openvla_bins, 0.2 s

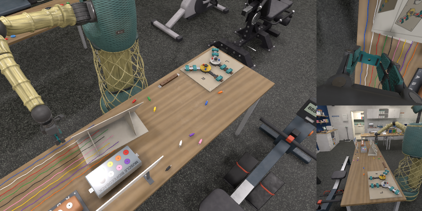R -571 182 1254, 0 62 79, 53 67 -52, 55. Base. Camera 1232, 0 -61 -79

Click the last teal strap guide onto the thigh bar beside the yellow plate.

163 103 136 128 118 116 103 128 128 128
